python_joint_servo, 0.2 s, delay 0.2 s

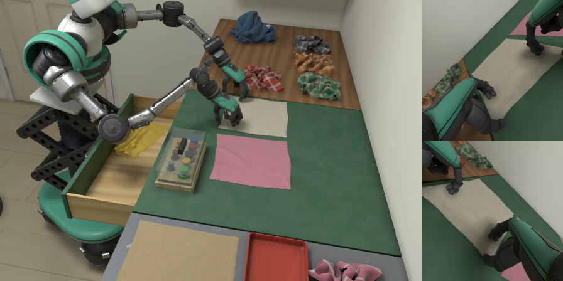R joints 63 21 -39 91 31 -84 26, 644 -90 858, 1 1 -100, 98 21 1, 37, tips 15 21 125, 24 73 127, 6 73 126, -10 41 62, -22 40 56. L joints 102 39 -94 91 62 -59 49, 647 103 857, 1 -1 -100, -98 20 -1, 52, tips 15 -11 125, 23 -78 125, 7 -78 125, -10 -40 66, -22 -40 59. Torso joints 169. Base. Camera 752 -1242 1643, -11 79 -60, 98 17 5
right.servo_j([1.099, 0.371, -0.673, 1.580, 0.542, -1.460, 0.448])
right.gripper.move(0.037)
right.move_thumb(0.015, 0.021, 0.125)
right.move_index(0.024, 0.073, 0.127)
right.move_middle(0.006, 0.073, 0.126)
right.move_ring(-0.010, 0.041, 0.062)
right.move_little(-0.022, 0.040, 0.056)
left.servo_j([1.784, 0.673, -1.633, 1.581, 1.080, -1.022, 0.859])
left.gripper.move(0.052)
left.move_thumb(0.015, -0.011, 0.125)
left.move_index(0.023, -0.078, 0.125)
left.move_middle(0.007, -0.078, 0.125)
left.move_ring(-0.010, -0.040, 0.066)
left.move_little(-0.022, -0.040, 0.059)
torso.move(0.169)
base.move(0.000, 0.000, 0.000)

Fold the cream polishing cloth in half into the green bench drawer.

right.servo_j([1.169, 0.334, -0.666, 1.494, 0.556, -1.465, 0.414])
right.gripper.move(0.075)
right.move_thumb(0.015, 0.002, 0.124)
right.move_index(0.024, 0.092, 0.126)
right.move_middle(0.006, 0.092, 0.125)
right.move_ring(-0.010, 0.039, 0.065)
right.move_little(-0.022, 0.040, 0.058)
left.servo_j([1.807, 0.635, -1.607, 1.504, 1.128, -1.047, 0.792])
left.gripper.move(0.076)
left.move_thumb(0.015, -0.001, 0.124)
left.move_index(0.023, -0.092, 0.125)
left.move_middle(0.007, -0.092, 0.125)
left.move_ring(-0.010, -0.040, 0.065)
left.move_little(-0.021, -0.040, 0.059)
